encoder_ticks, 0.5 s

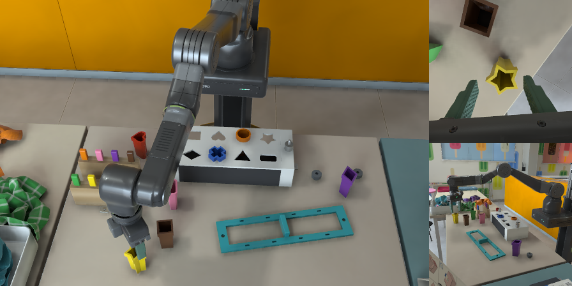R joints 7 77 17 0 85 45, 813 -156 108, 0 0 -100, 79 62 0, 62. Torso joints 488. Base. Camera 1396 104 1125, -67 -8 -74, -11 99 0
2126,2929,2242,2049,3020,2559,62,488,0,0,2048

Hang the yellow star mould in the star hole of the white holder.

2129,2962,2228,2049,3001,2579,62,488,0,0,2048
